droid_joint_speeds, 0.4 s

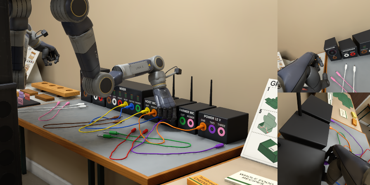R joints -3 26 -1 68 -21 -95 112, 520 -239 39, 20 24 -95, -26 -92 -28, 11, tips 17 28 106, 18 66 108, 6 43 72, -10 41 63, -22 40 56. L joints 93 7 -35 120 37 -90 -20, 356 420 213, 21 -13 -97, -92 -36 -15, 12, tips 17 -28 106, 17 -66 108, 6 -43 74, -10 -40 66, -21 -39 60. Torso joints 681. Base. Camera -682 -1476 504, 63 75 -20, 76 -64 0

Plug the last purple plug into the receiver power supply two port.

[0.11, -0.19, -0.10, 0.55, 0.00, -0.32, -0.15, 0.88, 0.000, 0.000, 0.000, 0.000, 0.000, 0.000, 0.000, 0.000, 0.000, 0.000, -0.003, 0.005, -0.002, 0.000, 0.003, 0.00, 0.00, 0.00, 0.00, 0.00, 0.00, -0.01, 0.88, 0.000, 0.000, 0.000, 0.000, 0.000, 0.000, 0.000, 0.000, 0.000, 0.000, 0.000, 0.000, 0.000, 0.000, 0.000, 0.001, 0.000, 0.000, 0.000]
